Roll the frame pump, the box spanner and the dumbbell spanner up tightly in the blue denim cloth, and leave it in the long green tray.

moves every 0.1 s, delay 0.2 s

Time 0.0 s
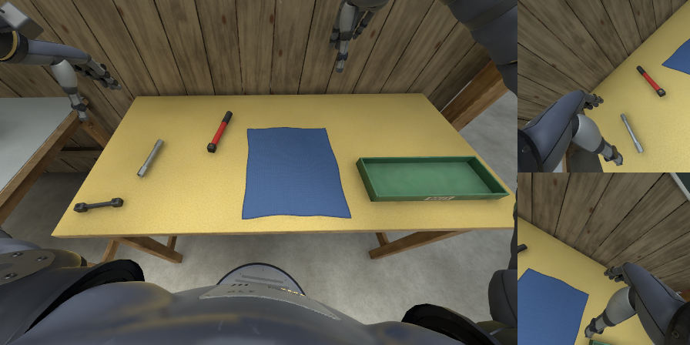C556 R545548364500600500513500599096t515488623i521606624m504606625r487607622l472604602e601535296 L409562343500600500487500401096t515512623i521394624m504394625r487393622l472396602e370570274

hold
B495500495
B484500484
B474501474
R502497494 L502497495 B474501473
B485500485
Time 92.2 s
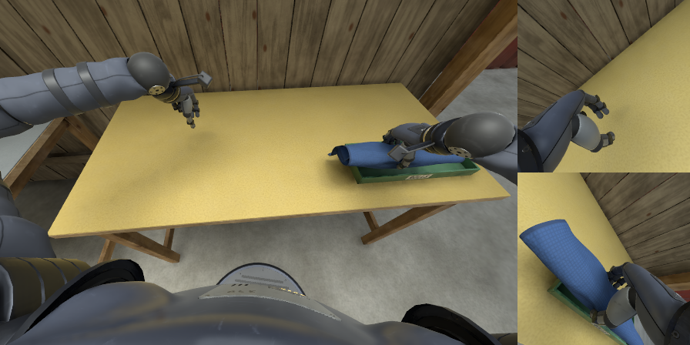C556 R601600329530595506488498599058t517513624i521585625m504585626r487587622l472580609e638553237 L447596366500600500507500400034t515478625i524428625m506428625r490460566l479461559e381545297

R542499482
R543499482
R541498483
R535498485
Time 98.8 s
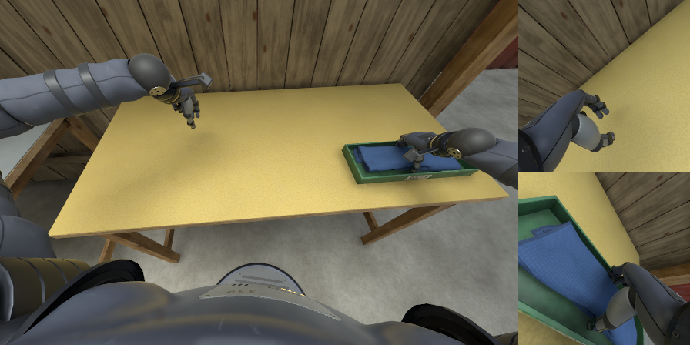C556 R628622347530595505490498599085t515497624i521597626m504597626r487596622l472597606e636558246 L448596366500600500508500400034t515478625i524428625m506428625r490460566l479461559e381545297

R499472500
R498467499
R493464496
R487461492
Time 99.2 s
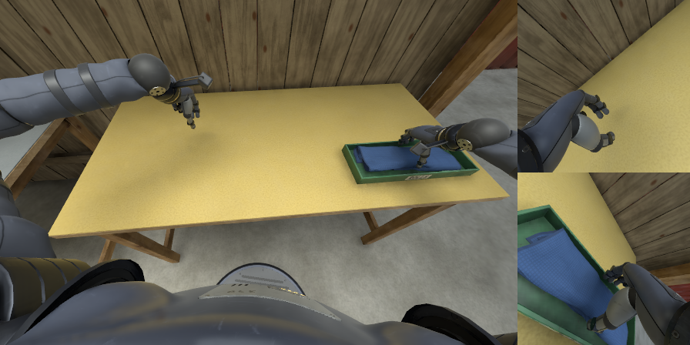C556 R627612347530595505490498599085t515497624i521596626m504597626r487596622l472597606e637555244 L448596366500600500508500400034t515478625i524428625m506428625r490460566l479461559e381545297

R481460488
R475461485
R476465486
R480472488500500500500
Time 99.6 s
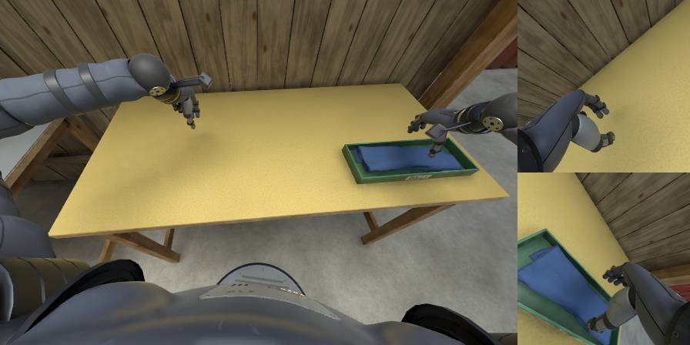C556 R621595343531595505490498599085t515497624i521596626m504597626r487596622l472597606e637552241 L448596366500600500508500400034t515478625i524428625m506428625r490460566l479461559e381545297

R487483493
R495493497
hold
hold
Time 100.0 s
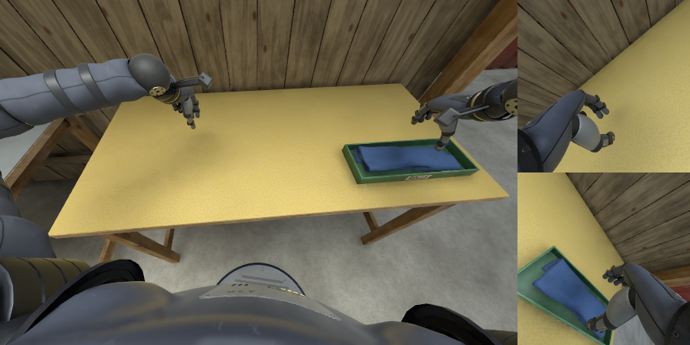C556 R613585339531595506490497599085t515497624i521596626m504597626r487596622l472597606e637550241 L448596366500600500508500400034t515478625i524428625m506428625r490460566l479461559e381545297

hold
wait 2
R500501500
hold
hold
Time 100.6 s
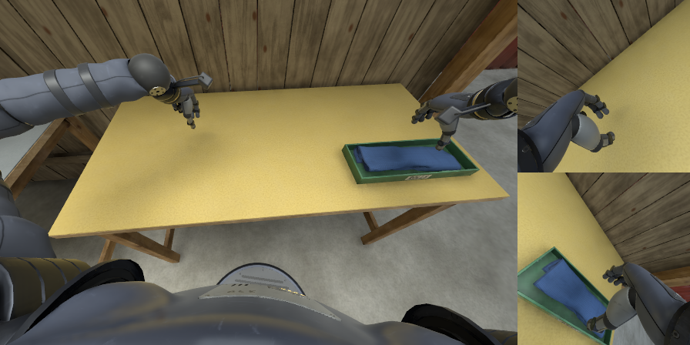C556 R613585339531595505490497599085t515497624i521596626m504597626r487596622l472597606e637550241 L448596366500600500508500400034t515478625i524428625m506428625r490460566l479461559e381545297

hold
R505509503t500498500i500502500m500502500r500502500l500502499
R511519507
R517528510r500502500
R520534512
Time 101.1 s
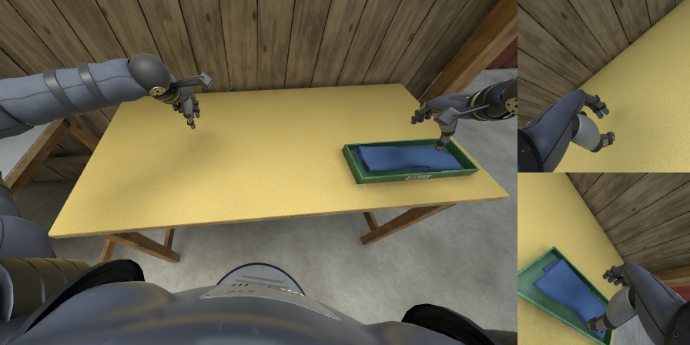C556 R615588340530595505490498599087t515496624i521598626m504598626r487598622l472598606e638551241 L448596366500600500508500400034t515478625i524428625m506428625r490460566l479461559e381545297

R522537512
R521537512
R516537509
R510536506
